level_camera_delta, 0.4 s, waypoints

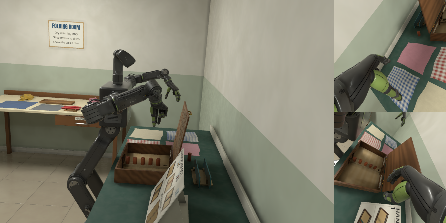R -34 403 1442, 1 100 0, 28 0 96, 32, tips 15 23 124, 24 70 125, 7 70 125, -10 41 66, -21 39 60. L 66 439 2335, -3 100 -2, -82 -1 57, 96, tips 15 12 123, 23 -106 124, 6 -106 125, -10 -40 66, -21 -39 60. Base. Camera 777, 1 23 97, 100 -6 0

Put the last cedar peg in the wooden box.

R500500500500500500501t500500500i500499500m500500500r500500500l500500500 L564603416504552484500t500500500i500500500m500500500r500500500l500500500 B500500500
